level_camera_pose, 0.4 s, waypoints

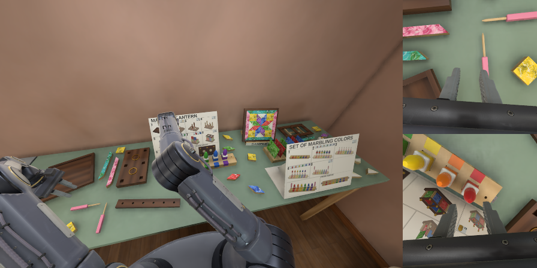R -149 575 477, 1 100 0, -66 1 -75, 40. L -608 619 282, 34 94 8, 4 7 -100, 30. Base. Camera 732, 0 67 74, 100 0 0
R463644369501600500434501425040 L348655321534594508504507400030 B500500500

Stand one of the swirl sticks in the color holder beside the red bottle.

L339663309556582513523500403030
